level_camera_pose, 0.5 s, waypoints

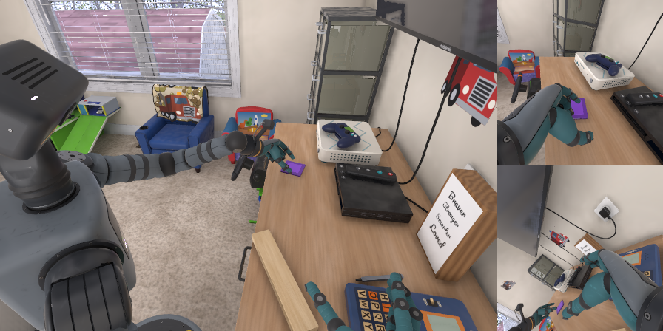R 141 344 181, -4 0 100, 100 -7 4, 96, tips 15 -12 123, 21 106 124, 4 106 125, -13 107 122, -28 104 102. L 129 480 680, 70 69 -17, -24 1 -97, 44, tips 15 -7 124, 15 -87 126, 6 -44 74, -10 -40 66, -21 -39 59. Camera 548, -1 58 81, 100 2 0
R535586295496500600600493504096t500500500i500500500m500500500r500500500l500500500 L532620420570569483476501403044t500500500i500500500m500500500r500500500l500500500

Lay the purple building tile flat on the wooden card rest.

L537627433565569470458501409058t500509500i500491500l500500499
